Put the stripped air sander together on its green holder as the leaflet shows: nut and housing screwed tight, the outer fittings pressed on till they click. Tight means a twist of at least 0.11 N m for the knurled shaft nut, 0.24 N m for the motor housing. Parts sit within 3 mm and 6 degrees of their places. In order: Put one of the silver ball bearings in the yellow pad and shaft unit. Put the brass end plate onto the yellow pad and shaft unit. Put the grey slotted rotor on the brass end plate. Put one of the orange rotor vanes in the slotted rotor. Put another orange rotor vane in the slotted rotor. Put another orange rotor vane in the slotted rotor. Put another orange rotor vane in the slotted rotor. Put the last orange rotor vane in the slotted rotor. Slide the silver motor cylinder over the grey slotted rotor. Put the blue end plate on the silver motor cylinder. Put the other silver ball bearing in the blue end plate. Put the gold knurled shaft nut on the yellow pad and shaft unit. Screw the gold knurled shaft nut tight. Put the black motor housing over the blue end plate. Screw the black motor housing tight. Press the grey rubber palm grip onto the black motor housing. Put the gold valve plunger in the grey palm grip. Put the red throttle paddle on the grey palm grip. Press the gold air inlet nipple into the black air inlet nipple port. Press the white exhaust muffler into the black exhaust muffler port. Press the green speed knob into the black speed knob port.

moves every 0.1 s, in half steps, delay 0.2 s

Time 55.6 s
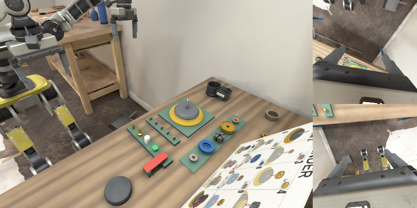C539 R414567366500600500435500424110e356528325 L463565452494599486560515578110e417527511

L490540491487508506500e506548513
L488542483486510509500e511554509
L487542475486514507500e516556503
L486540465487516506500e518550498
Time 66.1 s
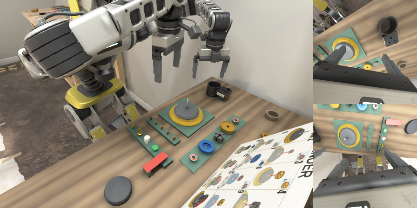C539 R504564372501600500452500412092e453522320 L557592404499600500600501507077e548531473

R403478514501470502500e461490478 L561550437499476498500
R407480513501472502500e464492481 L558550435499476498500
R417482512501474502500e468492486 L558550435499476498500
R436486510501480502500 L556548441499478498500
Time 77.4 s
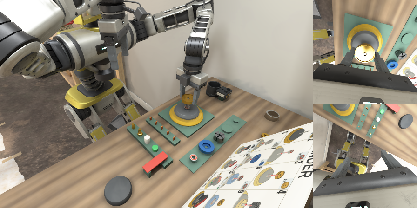C539 R471556376500600500484500401092e441519313 L532605386500600500565500424056e550532454

L500538500
L500526500
L500512500
hold
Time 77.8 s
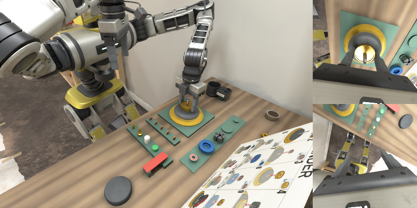C539 R471556376500600500484500401092e441519313 L531614386500600500565500424056e551536451

hold
L500502500500500500510
L500502500500500500508
hold
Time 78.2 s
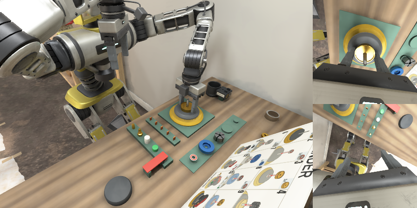C539 R471556376500600500484500401092e441519313 L531614386500600500565500424066e551536451

hold
L500486500
L500462500
L500436500
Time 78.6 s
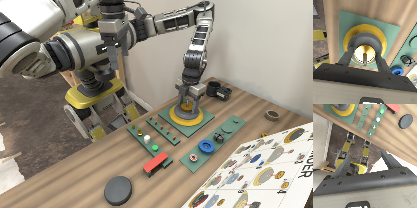C539 R471556376500600500484500401092e441519313 L531614386500600500565500424064e551536452

L502416499
L515424482500492500500
L536454452500480500500e491478467
L550492430500470500500e492494441
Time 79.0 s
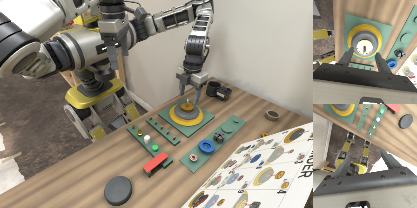C539 R471556376500600500484500401092e441519313 L533598385500600500567500426064e549530454

L555522426500468500500e494512432
L555540428500466500483
L554548430500466500500
L552548431500468500500
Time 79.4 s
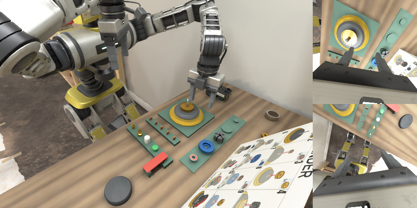C539 R471557376500600500484500401092e441519313 L544600370500600500582500443055e548532440

L549548434499470498500
L542540445499474498500
L531530460499480498500e482524455
L519518476497488499500e489510474
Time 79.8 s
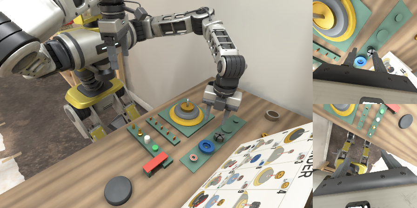C539 R471556376500600500484500401092e441519313 L554610356499600501593501462047e545541426

L507510489
hold
hold
hold
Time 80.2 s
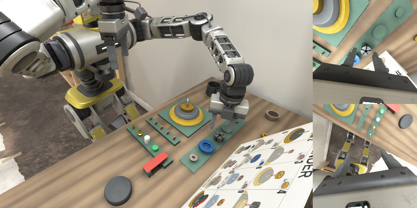C539 R471556376500600500484500401092e441519313 L556612353500600500594500467047e543542422

L504520494
L506538487
L505546490
L501538496
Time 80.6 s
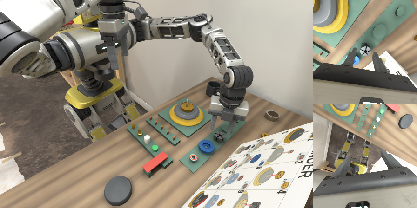C539 R471556376500600500484500401092e441519313 L557616352500600500594500467047e543545421

L500524500
L500510500
hold
hold
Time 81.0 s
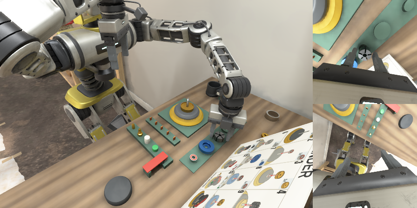C539 R471556376500600500484500401092e441519313 L557622351500600500594500467047e542548420

L500500500500500500486
hold
hold
hold
L498496501
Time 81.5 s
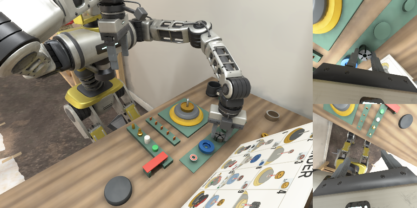C539 R471556376500600500484500401092e441519313 L557622351500600500594500467035e542548420

L496478506500500500497
L490456514
L474444536e517452543
L458442557e520440563
L450442570
